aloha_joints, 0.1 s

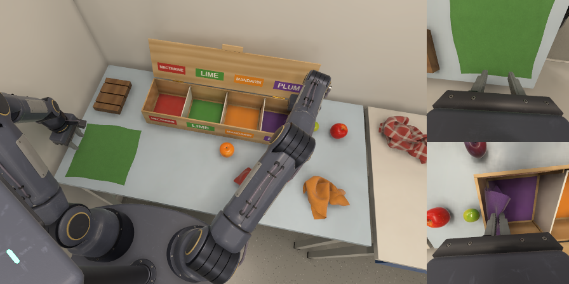R joints 19 61 -4 38 -16 74 -17, 629 -438 107, 0 0 -100, 1 100 1, 7. L joints 2 29 -36 111 -1 34 60, 374 399 92, 0 0 -100, -100 -3 0, 46. Torso joints 567. Base. Camera 40 -208 1003, 42 8 -90, 18 -98 0
[0.031, 0.503, -0.623, 1.931, -0.010, 0.601, 1.042, 0.42, 0.337, 1.068, -0.062, 0.662, -0.276, 1.292, -0.290, 0.06, 0.567, 0.000, 0.000, 0.000]

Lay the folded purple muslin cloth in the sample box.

[0.031, 0.503, -0.623, 1.931, -0.009, 0.601, 1.042, 0.42, 0.332, 1.067, -0.063, 0.680, -0.277, 1.276, -0.281, 0.05, 0.567, 0.000, 0.000, 0.000]
